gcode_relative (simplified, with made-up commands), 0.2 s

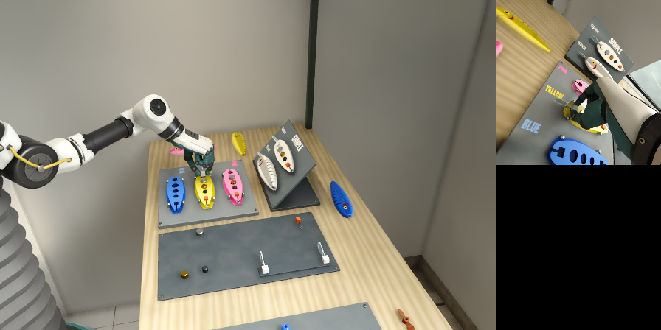R 546 -323 36, -4 -7 -100, 66 -75 3, 2, tips 15 34 123, 16 59 125, 7 45 64, -10 42 57, -22 41 52. Base. Camera -148 -978 646, 69 49 -53, 56 -83 -4

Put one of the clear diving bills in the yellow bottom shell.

G91 G1 X0.0 Y0.0 Z0.0 A0.0 B0.0 C0.0 S5.2
M100 (thumb) -0.5 -3.7 0.2
M100 (index) -0.1 3.9 -0.1
